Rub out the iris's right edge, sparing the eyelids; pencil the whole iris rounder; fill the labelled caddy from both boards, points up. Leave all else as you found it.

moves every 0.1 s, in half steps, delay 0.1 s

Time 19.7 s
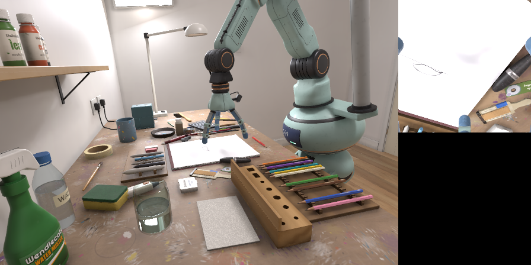C518 R514563439500600501517501401142t500418647i571541647m429541647e564439474

hold
hold
hold
hold
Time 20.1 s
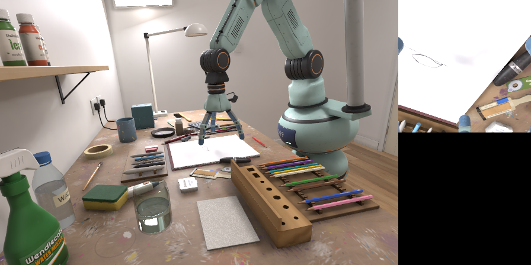C518 R512563437500600501519501402142t500418647i571541647m429541647e561439474

hold
hold
hold
R487502500
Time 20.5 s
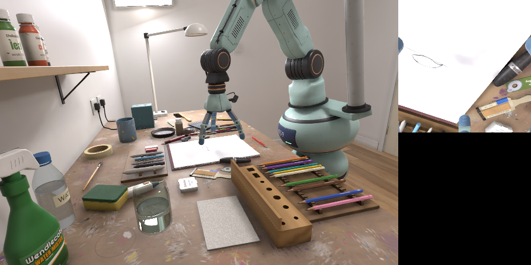C518 R512563437500600501519501402142t500418647i571541647m429541647e561439474

R470502503
R444504505503500501500
R420506507
R404510506504498500500
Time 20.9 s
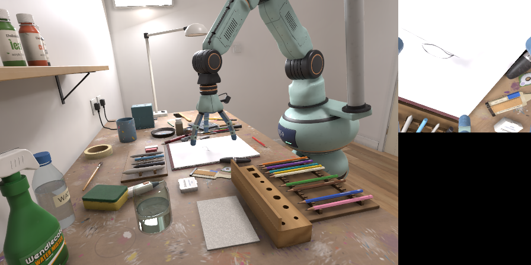C518 R503564438500600502519502402142t500418647i571541647m429541647e558442473

R394510509505498502500
R389510509504500503500
R391510508504500503500
R389510509504500503500
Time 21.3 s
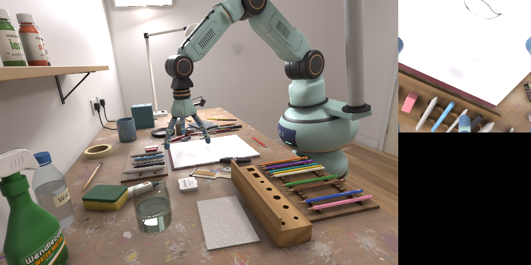C518 R480566440500600505520505402142t500418647i571541647m429541647e546454471

R391510508504500503500
R397510507504500503500
R412508506504498503500
R437506504
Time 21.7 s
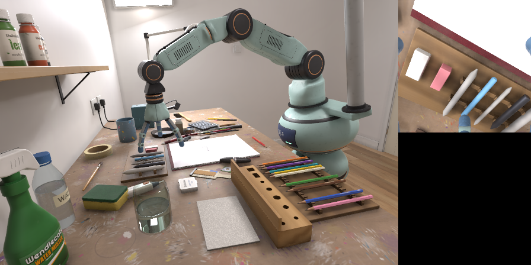C518 R457568442500600508520508402142t500418647i571541647m429541647e533473469

R461504503
R480502501
hold
R500500500501500502500
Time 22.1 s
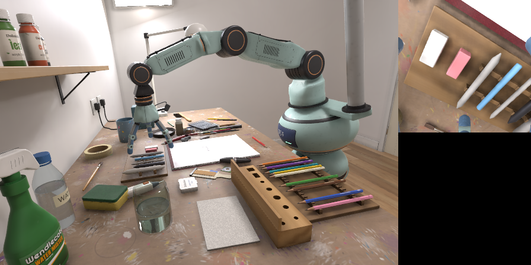C518 R450569442499600508520508402142t500418647i571541647m429541647e528486469

hold
Rt500498498i500500499m500500499
Rt500505502i492495503m508495503
Rt500518506i487493504m513493504
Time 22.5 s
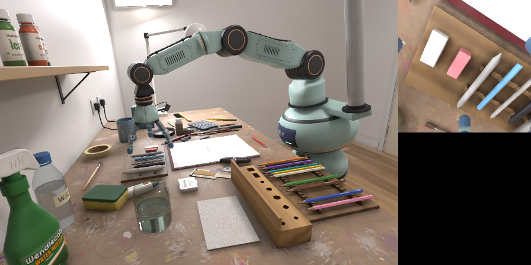C518 R450568442498600509520509402142t500418646i570540647m430540647e529486469

Rt500518506i487493504m513493504
Rt500518505i487493503m513493503
Rt500516503i487492502m513492502
Rt500513502i487492502m513492502
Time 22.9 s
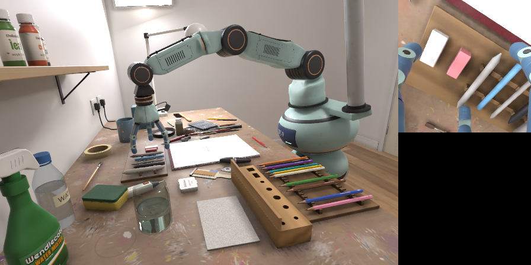C518 R450568442498600509520509402108t500439653i555532651m445532651e529485469

Rt500508500i487492501m513492501
Rt500505499i487493500m513493500
Rt500505499i487493499m513493499
Rt500507499i487493499m513493499
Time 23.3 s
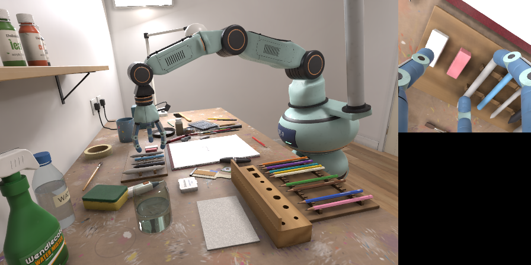C518 R450568442498600509520509402076t500451654i538522652m462522652e529485469

Rt500508498i488493498m512493498
Rt500508498i488493497m512493497
Rt500508497i500500498m500500498
Rt500508497i489493496m511493496
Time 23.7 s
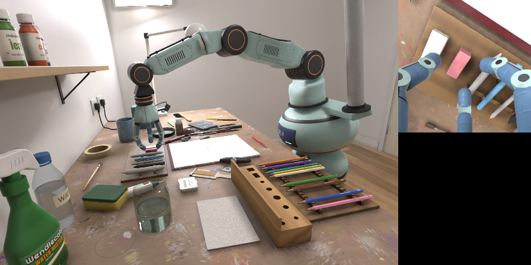C518 R450568442498600509520509402047t500461651i524514650m476514650e529485469

Rt500508496i490494497m510494497
Rt500506497i491495498m509495498
Rt500504498i495497499m505497499
hold
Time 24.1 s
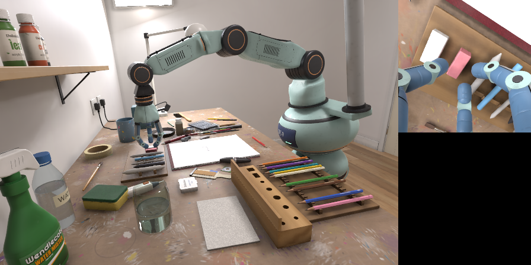C518 R450568442498600509520509402027t500470647i515509647m485509647e529485469

hold
hold
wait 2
R499514498
R499526498500502500500
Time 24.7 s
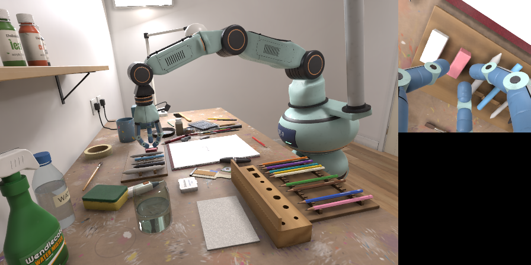C518 R449569442498600509520509402023t500472647i513508647m487508647e529485469

R500528500
R500524500
R500516500
R500506500
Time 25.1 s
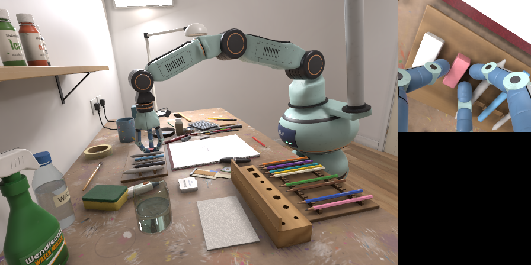C518 R450575442499600509520509402023t500472647i513508647m487508647e528489468

hold
hold
R500502500
R500504500
R500504500
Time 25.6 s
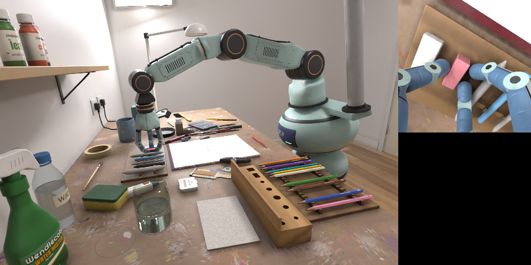C518 R449575442498600509520509402023t500472647i513508647m487508647e528489468

R500504500
R500504500
R500504500
R500500500
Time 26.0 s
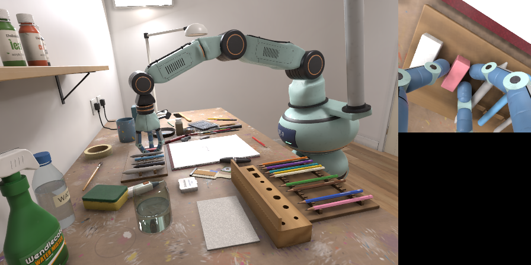C518 R449576442498600509520509402023t500472647i513508647m487508647e528489468

hold
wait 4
R501498502
hold
R500498500
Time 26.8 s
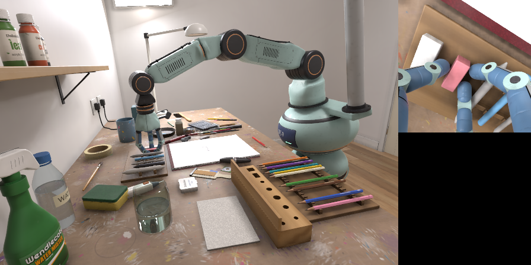C518 R450576442498600509520509402023t500472647i513508647m487508647e528489468

hold
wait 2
Rt500506502i497498500m503498500
Rt500507502
Rt500509501
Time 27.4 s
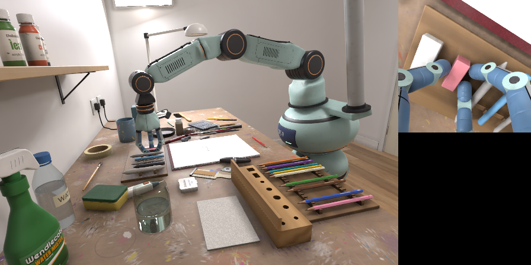C518 R450575442498600509520509402019t500474648i512507647m488507647e528489468

Rt500512499i498499500
Rt500512498i497498499m502499499
Rt500514497i496497499m503497499
Rt500513496i495494497m504495498
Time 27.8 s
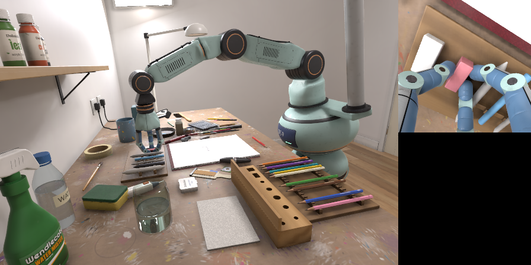C518 R450575443498600509519509402016t500480650i511508648m489508647e528489468

Ri494492496m505492497
Ri494489495m505490496
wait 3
R500490500
R504476500
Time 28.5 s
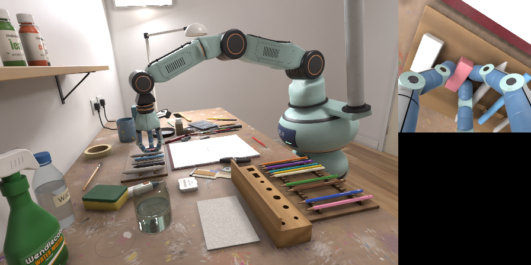C518 R450575442498600509520509402014t500480650i510507647m489507647e528489468

R529470503499506507500
R557474506499514514500
R587484510499520519500
R604496513498522522500
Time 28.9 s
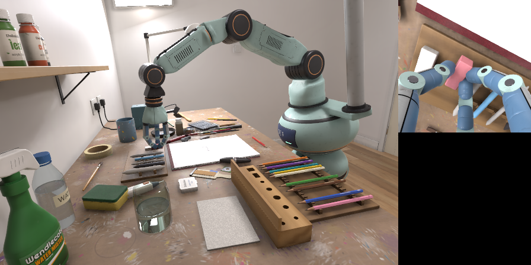C518 R458570443491599508512509401011t500479651i507506646m492506646e533474470

R611502513499524523500i504499501m497499501
R616504513499524523500i507499502m495499501
R606506512497522520500i509498502m493498501
R589508509497520515500i510494501m491495501
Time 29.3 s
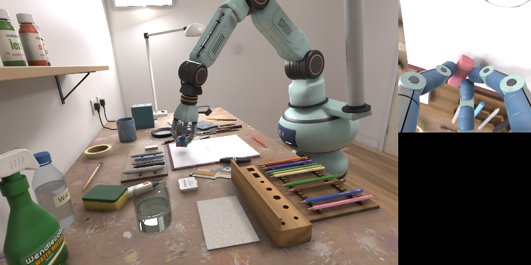C518 R482570446474596509493508401013t500481650i509509647m492509647e549451472

R558514507498514510500m492494501
R529518503500508504500i503491499m496491500
R510514502
hold
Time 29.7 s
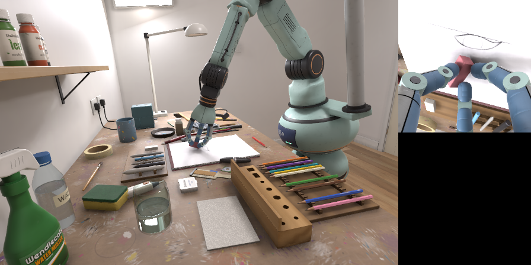C518 R492572447468594511484506401017t500484649i514509648m485508649e555445472

Ri493495498m510496496
Ri492493497m513496495
Ri492492496m513495494
R499506503493500495500i492488494m507494495
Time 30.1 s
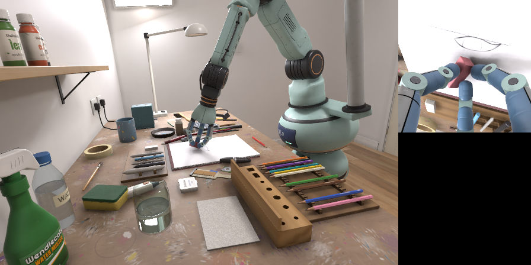C518 R492572447468594511484506401014t500485649i512510648m489509648e555445472

R496502505484498491500i493486494m504494497
R492498506477496487500i493485494m502495498
R492496506475496486500
R489496506475496486500
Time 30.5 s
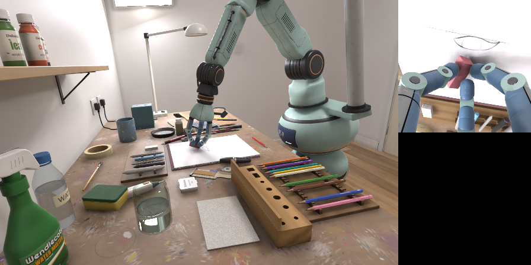C518 R492572448475597498486494401013t500483649i513508649m492509647e555444475

R489496506475496486500
R490498507472496486500
R490500507470496486500
R491504505475496486500
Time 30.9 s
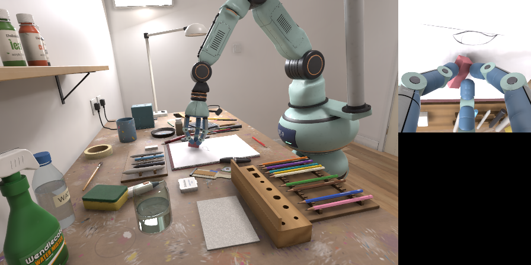C518 R490571448486597478487476404013t500483649i514508649m492509647e552444481

R494506501482498492500
R498506501489498497500
hold
hold
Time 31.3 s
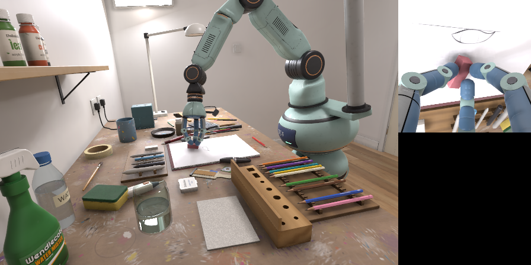C518 R489572449491594467487466407013t500483649i514508649m492509647e548447485

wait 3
R500502500
hold
R500504500
hold
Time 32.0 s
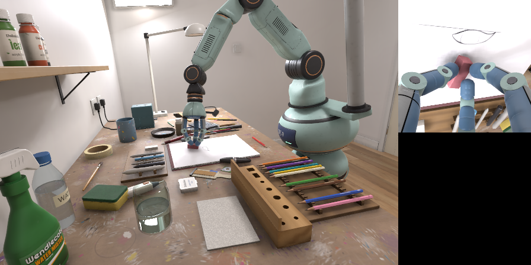C518 R489572449491594467487466407013t500483649i514508649m492509647e548447485

R500500500
hold
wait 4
Rt500500499i499497498m495503500
Rt500494498i503502499
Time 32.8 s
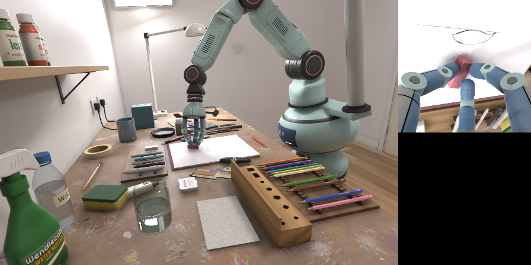C518 R489573449491594467487466407013t500483649i514508649m492509647e548447485

Rt500494498m495503499
Rt500494498m496503500
Rt500490500m498500500
Rt500492500m499498501
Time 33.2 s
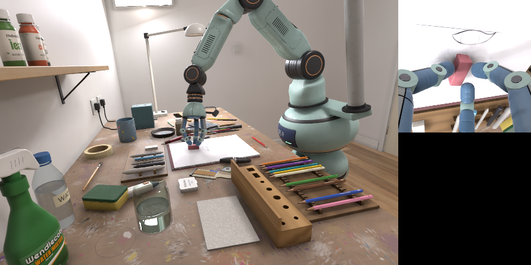C518 R489573449491594467487466407023t500477647i516509648m487512646e548447485

Rt500496500m499497501
hold
Rt500502500m500498500
hold
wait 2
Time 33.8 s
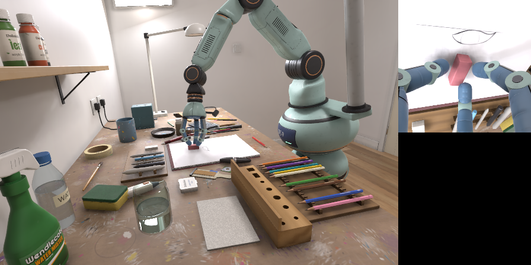C518 R489573449491594467487466407027t500472647i517509648m485509647e548447485

R499488498504502498500
R498480496508502498500
R498486492520502494500
R500496487531502490500
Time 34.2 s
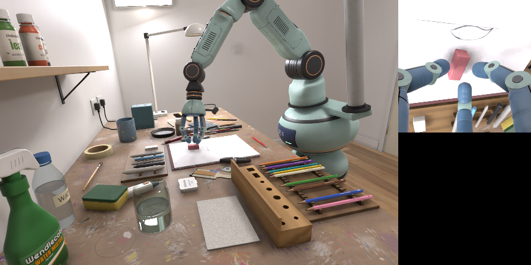C518 R489570448492595471486470406027t500472647i517509648m485509647e549446484

R496502484540502490500
R494502485544504490500
R493502488536504492500
R495502491525502496500
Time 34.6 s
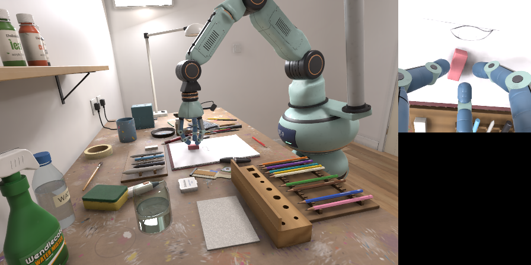C518 R489570446500600500482500402027t500472647i517510648m485509647e548450476

R498502496512502498500
hold
hold
R502502499500492500500
